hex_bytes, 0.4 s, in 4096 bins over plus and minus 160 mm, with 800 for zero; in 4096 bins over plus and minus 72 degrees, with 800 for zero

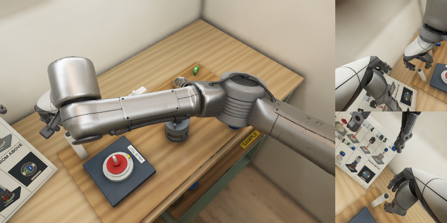R -265 499 319, 2 100 0, -88 2 48, 39, tips 14 23 134, 26 78 135, 7 79 135, -11 43 71. L -366 402 246, 0 100 0, 19 0 -98, 104, tips 9 10 133, 25 -112 135, 6 -113 135, -11 -113 131. Base. Camera 1491, -2 80 59, 100 2 0

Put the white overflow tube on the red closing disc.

80884F8508008008009E18008008008008008008008008008008008008077FE7FD800800800000800800800800800800800800800800800800800800800
